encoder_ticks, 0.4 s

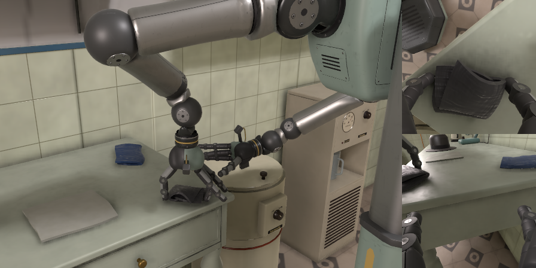R joints 42 6 -91 55 -10 36 126, 455 234 856, -6 98 -17, 100 6 0, 126, tips 0 -75 145, 23 101 131, 0 74 147, -23 103 129. L joints 11 85 -50 128 -61 -28 10, 265 389 869, 0 1 -100, 41 91 1, 93, tips 0 56 145, 23 -99 132, 0 -55 146, -23 -102 129. Torso joints 846. Camera -634 701 1393, 87 -34 -34, -37 -93 0
2531,2119,1007,2670,1939,2459,3480,126,0,-75,145,23,101,131,0,74,147,-23,103,129,2173,3010,1478,3507,1352,1727,2160,93,0,56,145,23,-99,132,0,-55,146,-23,-102,129,846

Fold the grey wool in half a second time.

2531,2119,1007,2670,1939,2459,3480,126,0,-75,145,23,104,127,0,74,147,-23,102,129,2173,3010,1478,3507,1352,1727,2160,74,0,49,146,23,-100,131,0,-38,146,-23,-98,132,846
